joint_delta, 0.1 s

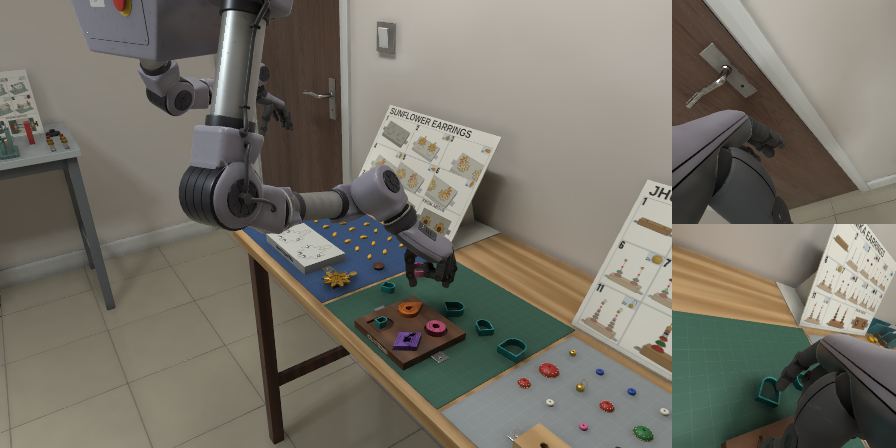R joints -30 7 104 -31 -61 77, 259 -393 68, -1 0 -100, 50 -87 -1, 30, tips 14 15 124, 23 78 125, 5 44 74, -11 40 66, -27 38 59. L joints 21 19 73 22 -58 -7, 592 425 159, 0 0 -100, -100 0 0, 96, tips 15 12 123, 26 -105 124, 5 -106 125, -16 -106 122, -40 -102 103. Torso joints 631. Base. Camera -482 -837 614, 66 61 -44, 67 -74 -3

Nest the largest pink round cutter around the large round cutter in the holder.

R542459479512579331501t500500500i500500500m500500500r500500500l500500500 B500500500
